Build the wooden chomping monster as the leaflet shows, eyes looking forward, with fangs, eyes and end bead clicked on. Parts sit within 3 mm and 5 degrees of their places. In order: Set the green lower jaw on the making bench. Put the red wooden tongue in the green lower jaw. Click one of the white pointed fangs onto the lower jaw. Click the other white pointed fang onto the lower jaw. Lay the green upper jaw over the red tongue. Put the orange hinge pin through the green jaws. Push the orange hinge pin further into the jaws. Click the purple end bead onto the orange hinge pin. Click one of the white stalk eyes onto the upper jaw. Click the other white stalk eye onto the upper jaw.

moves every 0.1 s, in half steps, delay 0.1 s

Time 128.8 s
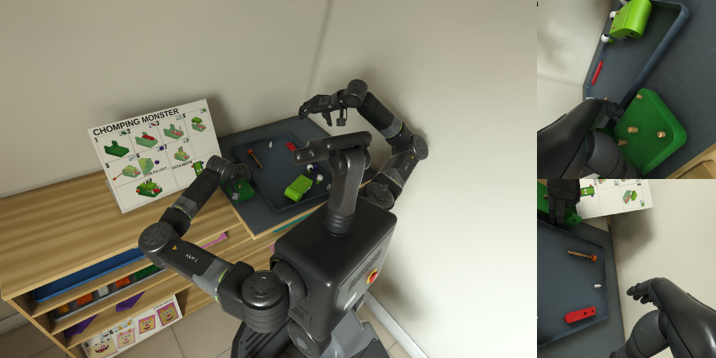C544 R563654501512588545403500526096t515488623i521606624m504606625r487607622l472604602e645651462 L491711459477590536417501444092t515507625i524399625m506400626r490457556l478458551e450676360

Li499494498m500495499r500502507l501502506
Li499497499l500501503
Lt500501500i500500501r500500504l500500503
Li500501501r500500502l500500502
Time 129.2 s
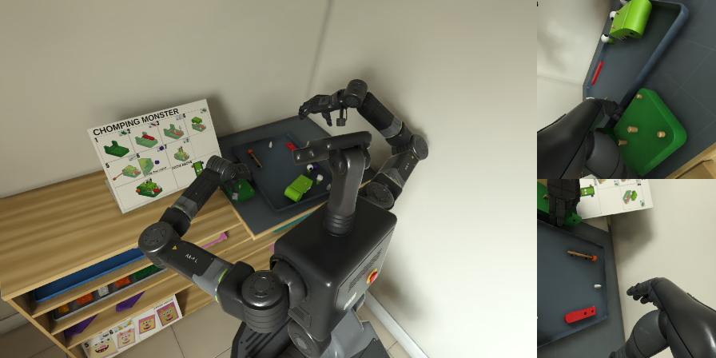C544 R563654501512588545403500526096t515488623i521606624m504606625r487607622l472604602e645651462 L491711459477590536417501444096t515512623i523393623m506394625r490459563l478460556e450676360

Lr500500502
Lr500501502l501501503
L500494497l501500501
L500484497l501500501
L501472499
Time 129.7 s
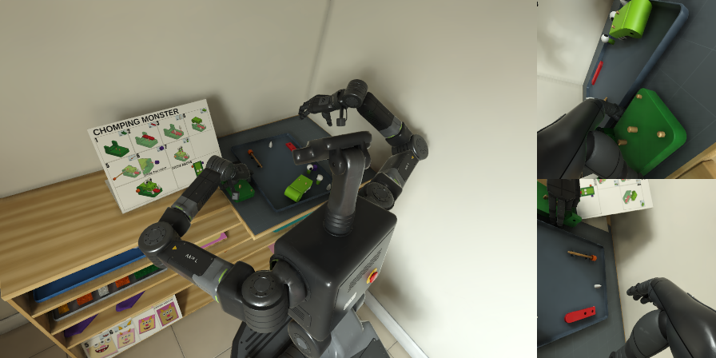C544 R563654501512588545403500526096t515488623i521606624m504606625r487607622l472604602e645651462 L491711459477590536417501444096t515512623i524394624m506394625r490460566l479461559e450676360

L501464499l500501501
L501470499
L500480497
hold
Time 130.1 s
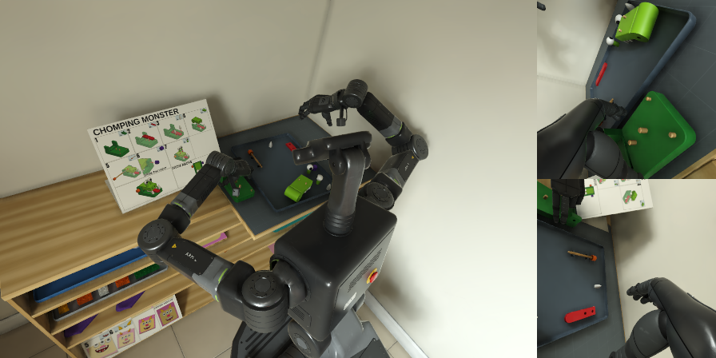C544 R563654501512588545403500526096t515488623i521606624m504606625r487607622l472604602e645651462 L491706459477590536417501444096t515512623i524394624m506394625r490460566l479461560e449673361

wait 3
Rr500499500
Ri501500500m501500500r500480501l501492504
Ri502500500r501448487l503463506
Ri502500500m502500500r502437457l507439486
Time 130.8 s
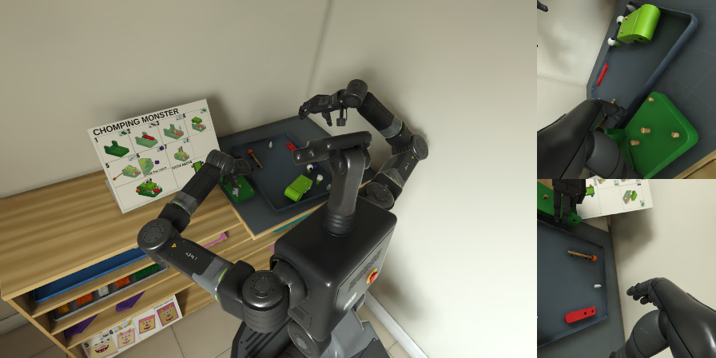C544 R563654501512588545403500526096t515488623i521606624m504606625r488601622l472603603e645651462 L491705459477590536417501444096t515512623i524394624m506394625r490460566l479461560e449673361

Rr502458447l506447460
Rr502486461l505473456
Rr501499487l501496474
Rr500500498l500500491
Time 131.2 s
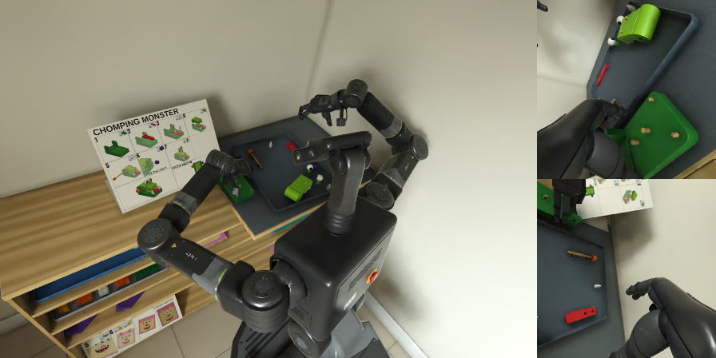C544 R563654501512588545403500526096t515488623i523606624m506606625r490540571l479538572e645651462 L491705459477590536417501444096t515512623i524394624m506394625r490460566l479461560e449673361

R499500499500498500500t500502501i501494501m500497500r500500497l500501495 L500494497
R496514510494488500500t500508501i501489501m500492500 L495476493
R493532523486478501500t500511501i500486501m500488500 L487454485500498500500
R489556542476462503500t500512501i500488500m500488500l500500499 L460448461501492501500
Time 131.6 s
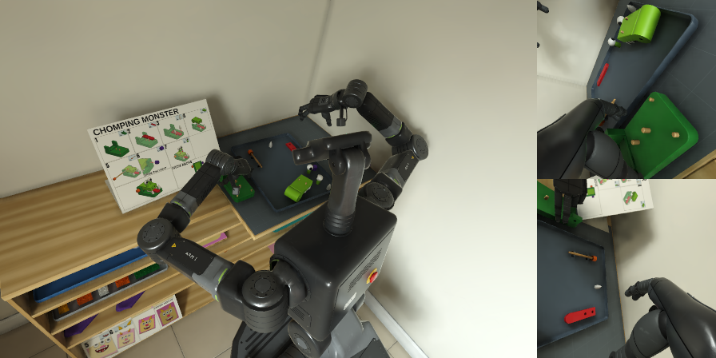C544 R562655501511589545403500523095t515491624i524599625m506603625r490540567l479539561e645651462 L491704459477590536417501444096t515512623i524394624m506394625r490460566l479461560e449672361

R484574556470452503500t500512500i500489500m500488500 L433456437501488501500e459476433
R481586566466444502500t500512500i500489500m500488500 L412466415503484503500
R476588568464440497500t500512500i500488500m500488500 L405468408503484503500
R476588568466440493500t500512500i500489500m500488500 L408474411502484504500
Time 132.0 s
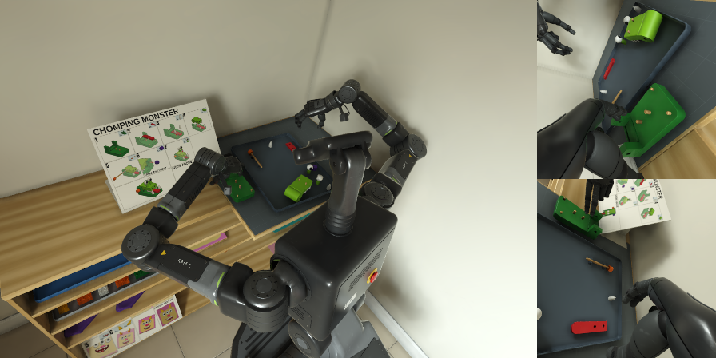C544 R559668511500596529400501495064t515506624i524584626m506587625r490540566l479539560e643652464 L480695449474590535421501439096t515512623i524394624m506394625r490460566l479461560e442668350

R478584563470444492500t500511500i500495500m500489500 L415476418500486503500
R480578555473452491500t500508500i500496500m500495500 L430480431500488503500
R485572543480462492500t500502500m500497500 L446482446501490501500
R490562526487474494500 L467488465
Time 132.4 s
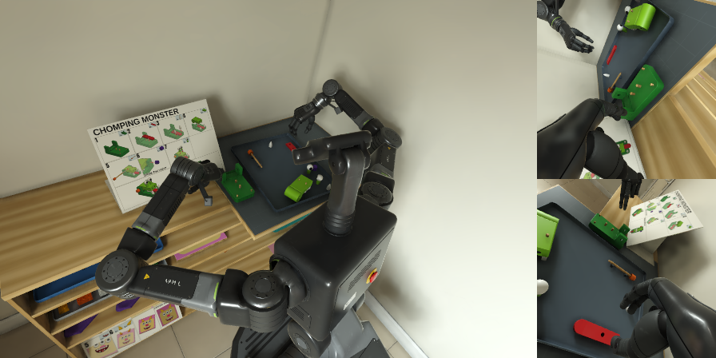C544 R554685522498600507409501459039t515519625i524574626m506574625r490540566l478539560e623655474 L464691433468589534427500431096t515512623i524394624m506394625r490460566l479461560e437667331

R496554513t500508499i499495499m500494499r500501499l500500499 L485494481500496500500
R500532503500496497500t500501500i500499500m500499500r500501500l501500500
R503514500i500501500
Rt500497500
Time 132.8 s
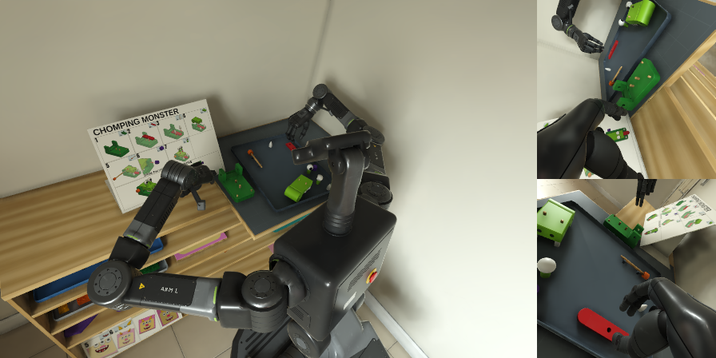C544 R553695526500600500415500448032t515523624i523570625m506571625r490540566l478539559e612658477 L459690429467588533429500429096t515512623i524394624m506394625r490460566l479461560e436666326

R500496497500500500500 L499498499
hold
hold
hold
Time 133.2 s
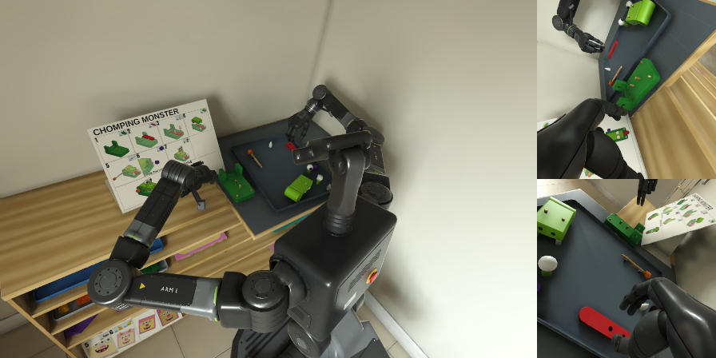C544 R553697526500600500415500448036t515521624i524572625m506572625r490541566l479539560e612658477 L459690429467588533430500429096t515512623i524394624m506394625r490460566l479461560e436666326

hold
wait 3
R500520497e501502499
R500544494e504510498
R501560496
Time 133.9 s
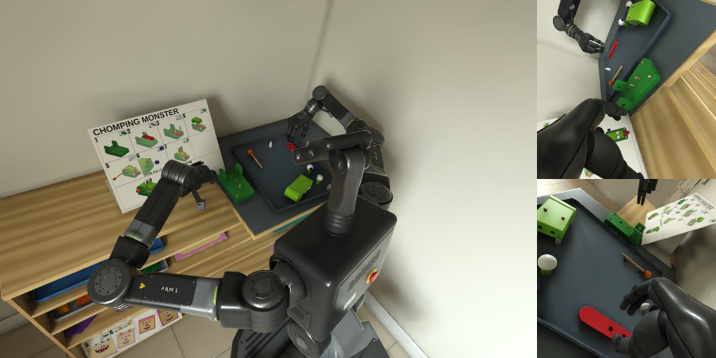C544 R553699526500600500415501448036t515521624i524572625m506572625r490541566l479539560e612658477 L459690429467588533430500429096t515512623i524394624m506394625r490460566l479461560e436666326

R501556496
R500544497
R500530497
R500514497
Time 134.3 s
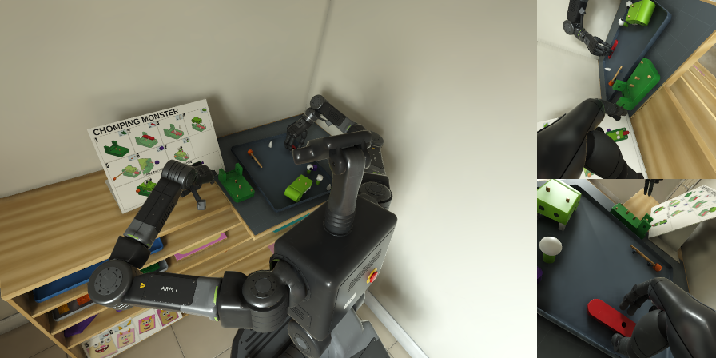C544 R553709525500600500415500448036t515521624i524572625m506572625r490541566l479539560e613661477 L459690429467588533430500429096t515512623i524394624m506394625r490460566l479461560e436666326

hold
hold
hold
R500498497t500505500i500495500m500495500
R500496497
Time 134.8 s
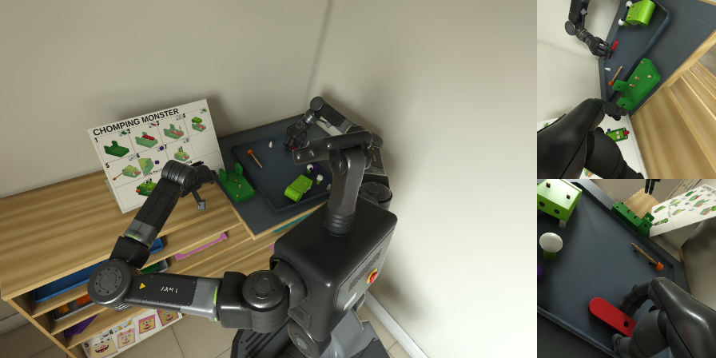C544 R553710525500600500415500448036t515521624i524572625m506572625r490541566l479539560e613662477 L459690429467588533430500429096t515512623i524394624m506394625r490460566l479461560e436666326

Rm500495500
Rt500504500i500495500m500495500
Ri500495500m500495500
Rt500499500i500495500m501500500
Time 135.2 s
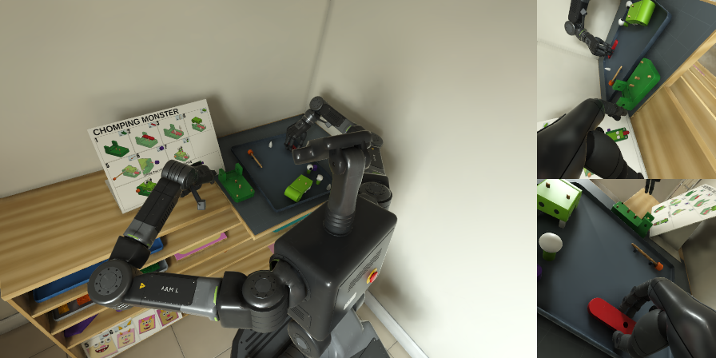C544 R553710525500600500415500448026t515525624i524566626m506566626r490541566l479539560e613662477 L459690429467588533430500429096t515512623i524394624m506394625r490460566l479461560e436666326

Rt500506499i500498499m500498499r500500499l500500499
R500484497t501514497i499496499m500495498r500500497l500500498
R497462494t502519495i499494498m499492497l500500497
R486436479i499493498r500500497
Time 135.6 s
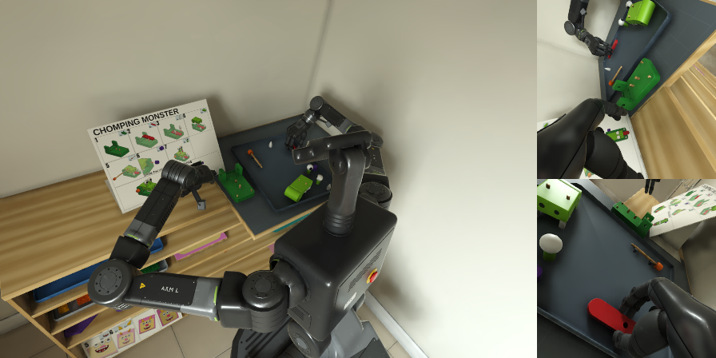C544 R553709525500600500415500448024t515527624i524566626m506565625r490541564l479539558e613662477 L459690429467588533430500429096t515512623i524394624m506394625r490460566l479461560e436666326

R470424459t501517495i499490497m500490496r500500497l501500497
R450422436501498501500
R435428417r500500497l501501498e515478498
R426436403500498500500m499491497r500500497l500500498e507480498 Le499494501
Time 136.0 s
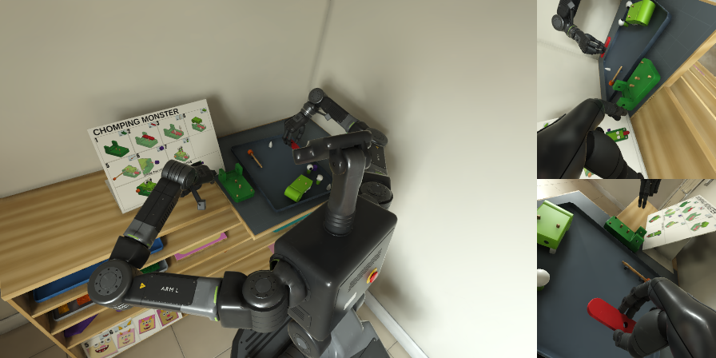C544 R547696517500600501415501447023t515527624i524565625m507565625r491540561l479539555e615659476 L459690429467588533430500429096t515512623i524394624m506394625r490460566l479461560e436666326

R420448395499498499500e496484502
R415462391r499501497l500500498e486492503
R414478389499498501500e479498505
R414488389499498501500e469500507
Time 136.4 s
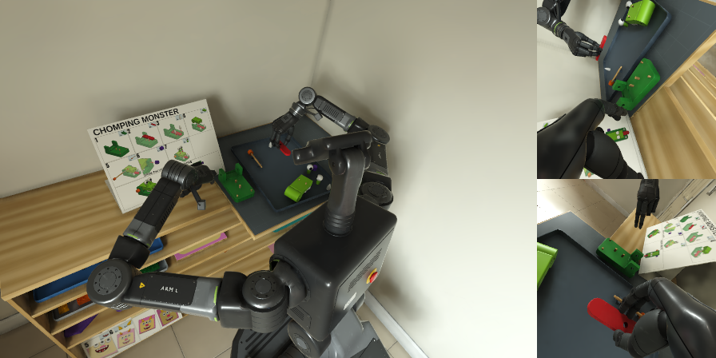C544 R532687498501600501416501446023t515527624i524565625m506565625r490541558l479540553e616655476 L459690429467588533430500429096t515512623i524394624m506394625r490460566l479461560e436665326

R414494389499496501500r500501499l500501499e459500509
R413502388e451500509
R413508388e442502510
R414512389r500502499l500501499e435502509
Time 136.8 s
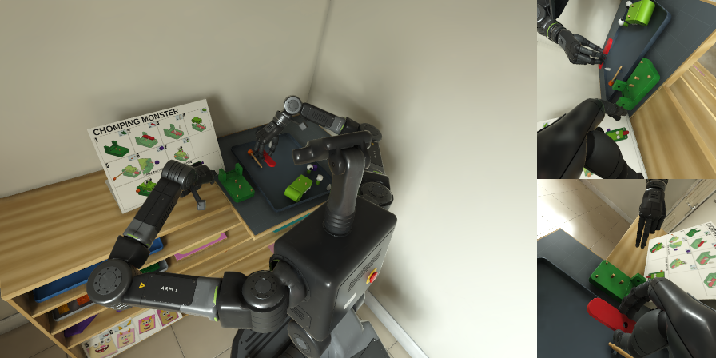C544 R516687477501600500417501445023t515527624i524565625m506565625r490542557l478541552e609655478 L459690429467588533430500429096t515512623i524394624m506394625r490460566l479461560e436665326

R415520391499498501500e430506506
R423528400e429508503
R435536414
R457544440501498501500
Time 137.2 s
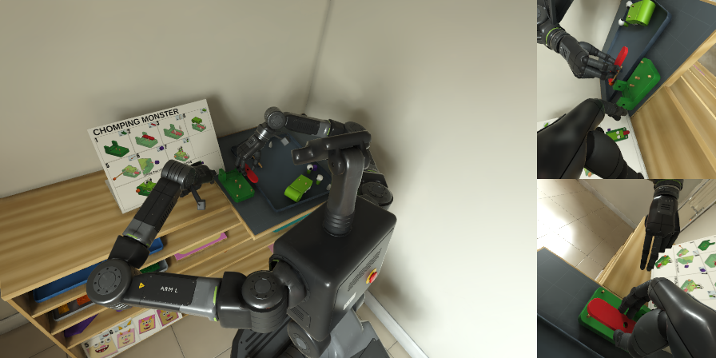C544 R500691457501600500417500444023t515527624i524565625m506565625r490543556l478542551e596656479 L459690429467588533430500429096t515512623i524394624m506394625r490460566l479461560e436665326

R476548467
R492540488
R500522497
hold
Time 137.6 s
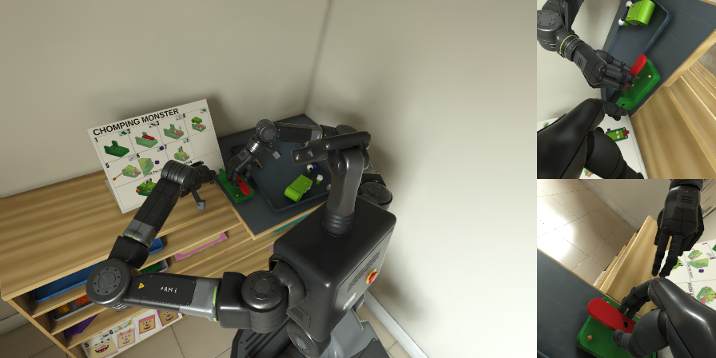C544 R496699451501600501418501443023t515527624i524565625m506565625r490543556l478542551e590659479 L459690429467588533430500429096t515512623i524394624m506394625r490460566l479461560e436665326

hold
hold
R501498499
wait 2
R503500500
hold
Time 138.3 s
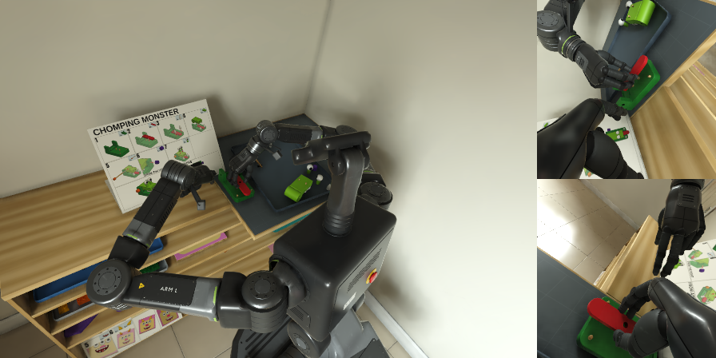C544 R496700451500600500418500443023t515527624i524565625m506565625r490543556l478542551e590660479 L459690429467588533430500429096t515512623i524394624m506394625r490460566l479461560e436665326

hold
hold
R501502499
R501506499
R501512499
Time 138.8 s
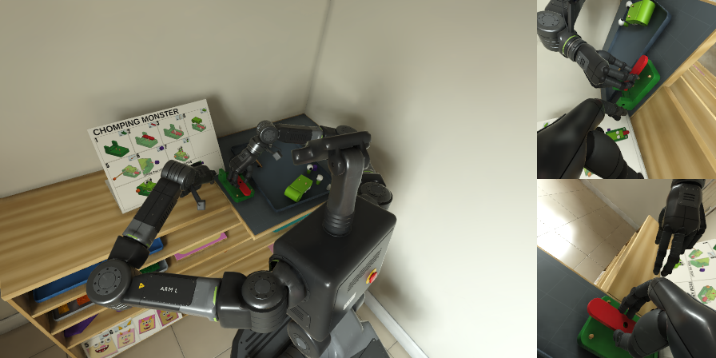C544 R496701451500600500418500443023t515527624i524565625m506565625r490543556l478542551e590660479 L459690429467588533430500429096t515512623i524394624m506394625r490460566l479461560e436665326

R501514499
R501518499
R501518499
hold
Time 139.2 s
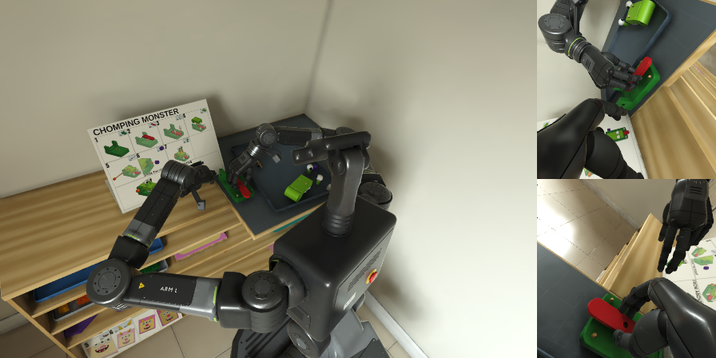C544 R496704451500600501418500443023t515527624i524565625m506565625r490543556l478542551e591661479 L459690429467588533430500429096t515512623i524394624m506394625r490460566l479461560e436665326

hold
R501498499
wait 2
Rt501509498i499495499m500495499
Rt501500500i500499500m500499500
Rt500499500i500501500m500501500
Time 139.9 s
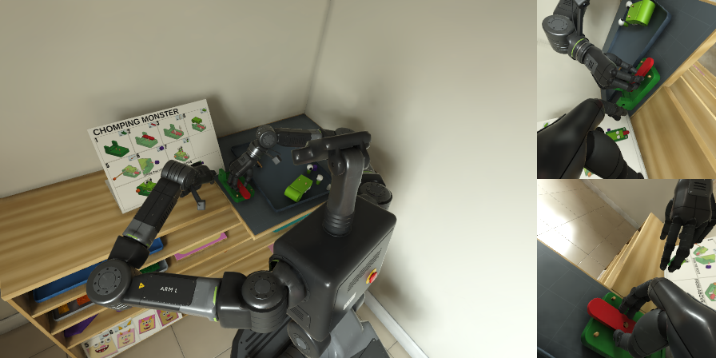C544 R496705451500600501418500443023t515527624i524565625m506565625r490543556l478542551e591662479 L459690429467588533430500429096t515512623i524394624m506394625r490460566l479461560e436665326

Rt500499500i500502500m500502500
Rt500499500i500503500m500503500
Rt500498500i500503500m500503500
Rt500494500i500507500m500507500r500498504l500499503
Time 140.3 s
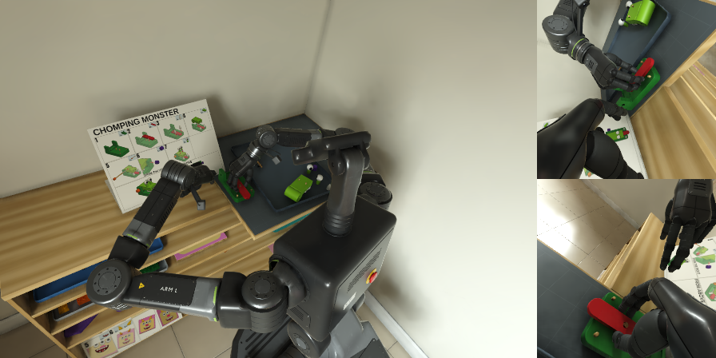C544 R496705451500600500418500443028t515525624i524567626m506567626r490543556l478542551e591662479 L459690429467588533430500429096t515512623i524394624m506394625r490460566l479461560e436665326

Rr500499503
Rr500498507l501498506
Rr500500504
Rr500500504l500500503
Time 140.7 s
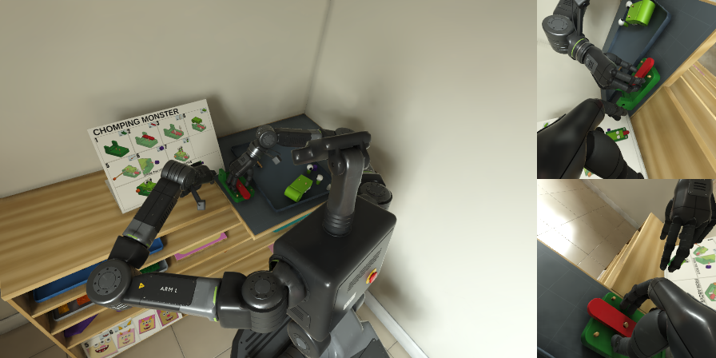C544 R496705451500600500418500443040t515519624i524574626m506574626r490542560l478540554e591662479 L459690429467588533430500429096t515512623i524394624m506394625r490460566l479461560e436665326

Rr500500502l500500502
R501494499r500500502l500500502
R501488499
R500482500r500499501
